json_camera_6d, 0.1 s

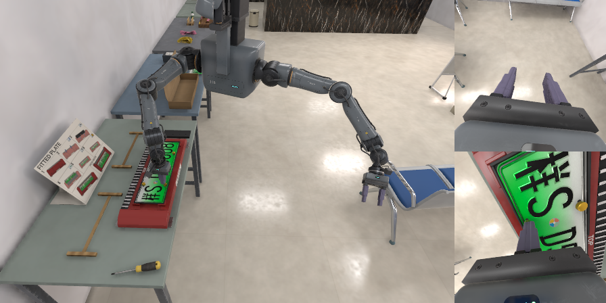R -333 153 1336, -1 75 66, -98 -14 14, 0. L 652 224 1157, -25 95 -17, -95 -21 23, 56. Base. Camera 1100, 1 -76 -66
{"right": {"position": [-0.333, 0.153, 1.336], "rotation": [-0.199, 0.643, -0.739, -0.980, -0.138, 0.143], "gripper": 0.000}, "left": {"position": [0.652, 0.224, 1.157], "rotation": [-0.184, -0.215, -0.959, -0.950, -0.211, 0.229], "gripper": 0.056}, "base": [0.000, 0.000, 0.000]}

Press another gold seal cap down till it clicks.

{"right": {"position": [-0.327, 0.154, 1.337], "rotation": [-0.185, 0.645, -0.741, -0.983, -0.129, 0.133], "gripper": 0.000}, "left": {"position": [0.652, 0.225, 1.157], "rotation": [-0.183, -0.215, -0.959, -0.950, -0.211, 0.228], "gripper": 0.056}, "base": [0.000, 0.000, 0.000]}
